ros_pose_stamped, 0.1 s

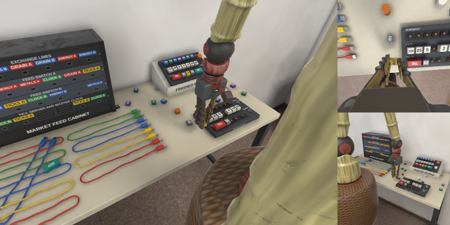R 419 -22 73, 0 1 -100, 20 -98 -1, 21. Base. Camera -57 274 570, 72 -24 -65, -29 -96 3
pose: {position: {x: 0.4190, y: -0.0222, z: 0.0730}, orientation: {x: -0.995, y: -0.100, z: -0.001, w: 0.006}}
gripper: {position: 0.0213}
base: {forward: 0.0000, left: 0.0000, turn_left: 0.000}

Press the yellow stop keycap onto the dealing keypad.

pose: {position: {x: 0.4215, y: -0.0492, z: 0.0786}, orientation: {x: -0.967, y: -0.256, z: 0.001, w: 0.003}}
gripper: {position: 0.0156}
base: {forward: 0.0002, left: -0.0002, turn_left: 0.000}
